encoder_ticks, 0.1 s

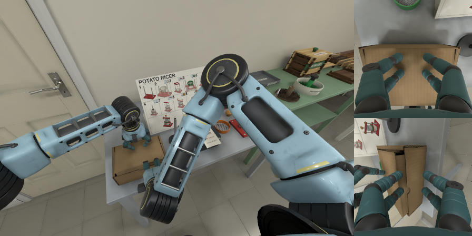R joints 106 4 -129 131 -135 84 142, 380 -37 94, 69 -4 -73, -73 3 -69, 36, tips 19 -26 131, 19 26 131, -19 26 131, -19 -27 131. L joints 83 11 -92 77 -105 81 -25, 528 -8 107, 17 -1 -99, -5 -100 0, 36, tips 19 26 131, 19 -26 131, -19 -26 131, -19 26 131. Torso joints 702. Base. Head -22 44. Camera 129 -30 606, 67 -27 -70, -37 -93 0
3255,2097,583,3537,507,2998,3659,36,19,-26,131,19,26,131,-19,26,131,-19,-27,131,2990,2172,1000,2925,852,2964,1759,36,19,26,131,19,-26,131,-19,-26,131,-19,26,131,702,0,0,2048,1798,2549

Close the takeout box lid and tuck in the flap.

3355,2275,595,3596,622,2858,3499,36,19,-26,131,19,26,131,-19,26,131,-19,-27,131,2980,2171,993,2919,843,2952,1758,36,19,27,131,19,-26,131,-19,-26,131,-19,26,131,703,0,0,2048,1799,2549
